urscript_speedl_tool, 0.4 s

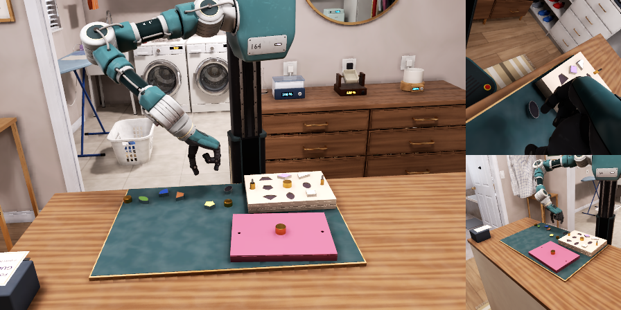R -101 513 1112, -1 100 0, 91 1 41, 30, tips 15 16 124, 15 78 126, 7 43 74, -10 40 66, -21 39 60. Base. Camera 1495, -2 39 92, 100 4 0

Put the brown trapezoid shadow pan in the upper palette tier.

speedl(in_tool([0.045, -0.172, 0.080, -0.01, 0.01, 0.82]), a=5)
rq_move(175)
set_thumb([0.000, 0.000, 0.000])
set_index([0.000, 0.000, 0.000])
set_middle([0.000, 0.000, 0.000])
set_ring([0.000, 0.000, 0.000])
set_little([0.000, 0.000, 0.000])
set_base([0.000, 0.000, 0.000])
